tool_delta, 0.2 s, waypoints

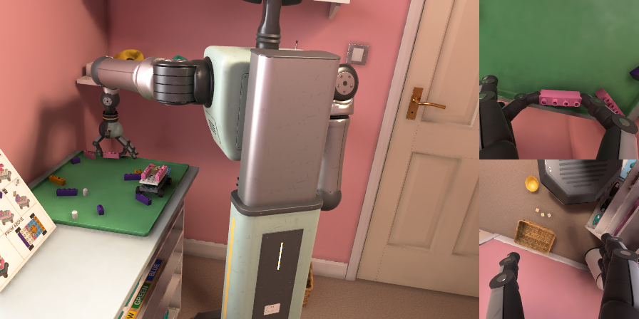R 137 708 1436, 0 100 0, -94 0 -33, 126, tips 0 -75 145, 23 74 147, 0 74 147, -23 74 147. L -461 688 1551, 0 100 0, -100 0 -6, 57, tips 0 40 140, 23 -95 135, 0 -34 138, -23 -94 137. Base. Camera 716, 3 39 92, 100 -9 0

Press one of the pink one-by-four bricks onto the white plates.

R500500500500500500500 L511487469500500501485t500474490i500507504m500532486r500506503 B500500500
